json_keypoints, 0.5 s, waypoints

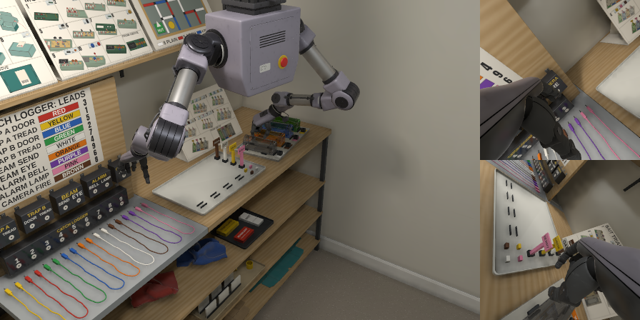R 246 -277 137, 22 -9 -97, 59 80 6, 22, tips 15 21 124, 23 72 125, 5 44 74, -11 40 66, -27 37 59. L 246 377 204, 0 0 -100, -100 0 0, 96, tips 15 12 123, 26 -105 124, 5 -106 125, -16 -106 122, -40 -102 103. Base. Camera -1077 1075 1060, 64 -59 -49, -69 -73 -2
{"right": {"points": [219.5, -267.1, 254.1, 233.5, -294.1, 136.1, 258.2, -260.6, 138.7], "thumb": [15.2, 21.4, 124.2], "index": [22.8, 72.4, 125.4], "middle": [5.0, 43.6, 74.3], "ring": [-11.3, 40.2, 66.1], "little": [-26.9, 37.1, 59.4]}, "left": {"points": [245.6, 376.5, 324.0, 187.5, 376.6, 204.0, 303.5, 376.6, 204.0], "thumb": [15.0, 12.0, 123.1], "index": [25.9, -105.4, 124.4], "middle": [5.0, -106.2, 125.3], "ring": [-16.1, -106.3, 121.7], "little": [-39.7, -102.0, 103.2]}, "base": [0.0, 0.0, 0.000]}

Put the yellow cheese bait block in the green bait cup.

{"right": {"points": [167.7, -192.9, 227.8, 223.0, -201.7, 119.7, 227.9, -160.8, 127.0], "thumb": [15.2, 21.1, 124.2], "index": [23.1, 72.8, 125.7], "middle": [5.0, 43.9, 74.2], "ring": [-11.2, 40.2, 65.4], "little": [-26.9, 37.2, 59.7]}, "left": {"points": [245.8, 376.9, 324.3, 187.9, 377.0, 204.2, 303.9, 377.0, 204.3]}, "base": [-0.5, 0.2, 0.000]}
